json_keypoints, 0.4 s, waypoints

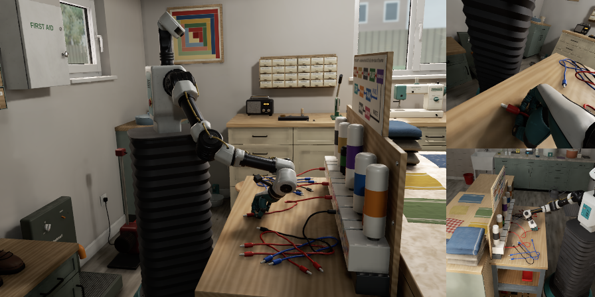R 210 -480 -4, -39 5 -92, 10 99 1, 2, tips 18 33 106, 18 57 108, 6 43 74, -10 40 66, -22 39 60. Base. Camera -334 -1757 593, 31 93 -22, 95 -32 -4
{"arm": {"points": [257.0, -486.0, 105.9, 208.6, -490.4, -4.3, 210.9, -468.6, -4.0], "thumb": [18.1, 33.4, 105.8], "index": [18.4, 57.4, 107.7], "middle": [6.1, 43.2, 74.0], "ring": [-9.8, 40.2, 66.2], "little": [-21.5, 38.9, 59.7]}, "base": [0.0, 0.0, 0.000]}

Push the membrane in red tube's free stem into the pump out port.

{"arm": {"points": [256.9, -485.6, 104.4, 208.5, -489.0, -5.8, 210.6, -469.1, -5.6], "thumb": [18.0, 36.0, 104.5], "index": [19.8, 48.7, 105.1], "middle": [6.1, 43.3, 73.5], "ring": [-9.9, 40.1, 66.6], "little": [-21.4, 39.0, 59.7]}, "base": [0.1, 0.0, 0.000]}
